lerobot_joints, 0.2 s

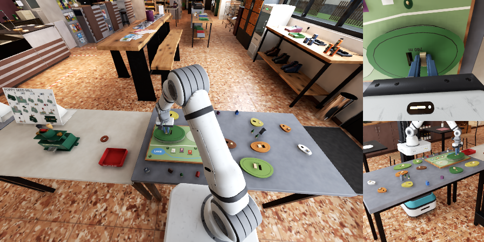R joints -34 41 102 0 36 -147, 510 309 64, 0 0 -100, -3 100 0, 13. Torso joints 556. Base. Camera 2 157 746, 67 6 -74, 9 -100 0
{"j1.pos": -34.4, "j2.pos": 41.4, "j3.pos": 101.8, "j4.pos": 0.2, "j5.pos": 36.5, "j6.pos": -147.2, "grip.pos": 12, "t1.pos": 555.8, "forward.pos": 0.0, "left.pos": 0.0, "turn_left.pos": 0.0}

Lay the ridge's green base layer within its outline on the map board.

{"j1.pos": -34.5, "j2.pos": 41.6, "j3.pos": 101.8, "j4.pos": 0.1, "j5.pos": 36.4, "j6.pos": -147.0, "grip.pos": 7, "t1.pos": 555.8, "forward.pos": 0.1, "left.pos": 0.0, "turn_left.pos": 0.0}
